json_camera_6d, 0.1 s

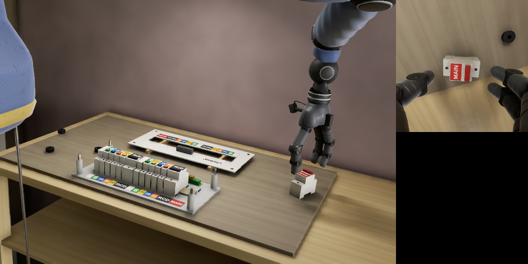R 310 85 1296, -8 94 33, 74 -16 65, 88, tips 0 -56 177, 15 55 178, -15 55 179. Base. Camera 598, 8 -94 -33
{"arm": {"position": [0.310, 0.085, 1.296], "rotation": [-0.668, -0.295, 0.684, 0.740, -0.164, 0.652], "gripper": 0.088, "thumb": [0.000, -0.056, 0.177], "index": [0.015, 0.055, 0.178], "middle": [-0.015, 0.055, 0.179]}, "base": [0.000, 0.000, 0.000]}

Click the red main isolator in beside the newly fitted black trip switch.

{"arm": {"position": [0.308, 0.096, 1.300], "rotation": [-0.674, -0.294, 0.678, 0.734, -0.166, 0.658], "gripper": 0.088, "thumb": [0.000, -0.056, 0.177], "index": [0.015, 0.054, 0.178], "middle": [-0.015, 0.054, 0.179]}, "base": [0.000, 0.000, 0.000]}
